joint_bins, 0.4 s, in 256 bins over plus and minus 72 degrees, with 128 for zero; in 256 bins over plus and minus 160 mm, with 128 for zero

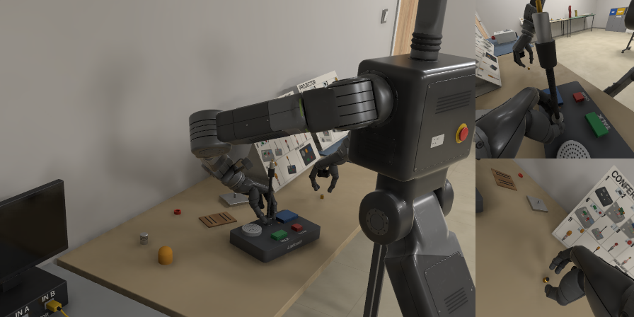R joints 69 56 -114 100 -155 26 -117, 437 -241 41, 0 0 -100, 90 43 0, 30, tips 15 25 124, 24 70 125, 6 69 125, -10 41 66, -21 39 59. L joints 69 33 -109 75 136 -55 -62, 355 103 61, -50 -4 -87, -7 100 0, 17, tips 19 -31 124, 23 -63 125, 6 -62 124, -9 -41 57, -21 -40 52. Torso joints 372. Base. Camera -694 1148 799, 70 -62 -35, -65 -76 5

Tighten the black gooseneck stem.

128 128 128 128 128 128 128 79 128 128 128 128 128 128 128 128 128 128 128 128 128 128 128 130 114 125 114 126 107 110 3 127 128 128 128 128 128 128 128 128 127 127 127 128 128 128 128 128 128 128
